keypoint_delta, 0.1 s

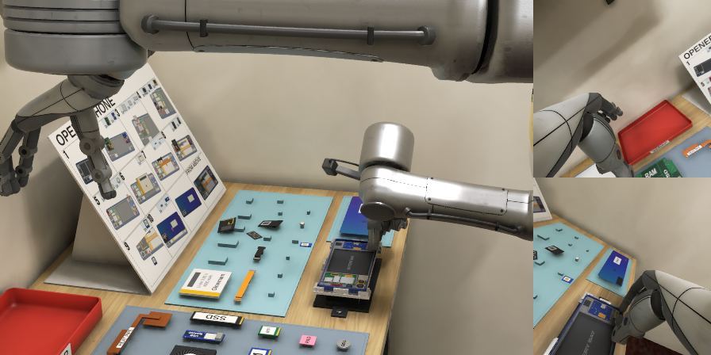R 171 693 1325, -10 99 -1, 36 4 93, 0, tips 18 38 123, 19 62 124, 7 47 77, -11 43 69. L -258 426 988, 0 100 0, 97 0 -23, 104, tips 9 10 133, 25 -112 135, 6 -113 135, -11 -113 131. Base. Camera 736, -1 39 92, 100 2 0

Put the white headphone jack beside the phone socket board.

R500500500498500495502501505t499496500i499505501m500500499r500500500 B500500500
